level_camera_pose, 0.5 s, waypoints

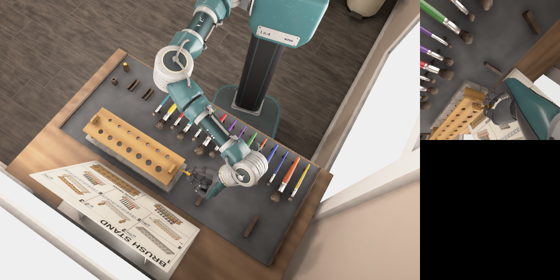R -1 945 277, -85 36 38, 14 86 -50, 3, tips 15 38 124, 23 53 125, 6 59 125, -10 43 56, -22 42 51. Base. Camera 1083, 5 92 38, 100 -6 0
R500736319415536538514586450003t500500500i500500500m500500500r500500500l500500500 B500500500

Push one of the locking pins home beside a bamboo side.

R502742316411505545485590459000t500513495i499497499m500490495r500499500l501499501
